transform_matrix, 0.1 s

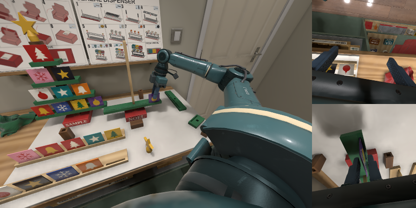R 464 -402 132, 11 24 -96, -91 42 0, 18. L 342 314 145, 25 -1 -97, 49 86 12, 110. Base. Head -44 36. Camera 92 -61 440, 58 -56 -59, -69 -72 0
right matrix: -0.405 -0.907 0.113 0.464 -0.875 0.420 0.241 -0.402 -0.266 -0.002 -0.964 0.132; gripper: 0.018
left matrix: -0.835 0.489 0.253 0.342 0.503 0.864 -0.009 0.314 -0.223 0.120 -0.967 0.145; gripper: 0.110
base: 0.000 0.000 0.000
head: -0.765 0.631

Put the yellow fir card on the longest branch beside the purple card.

right matrix: -0.405 -0.907 0.113 0.464 -0.875 0.420 0.241 -0.402 -0.266 -0.002 -0.964 0.139
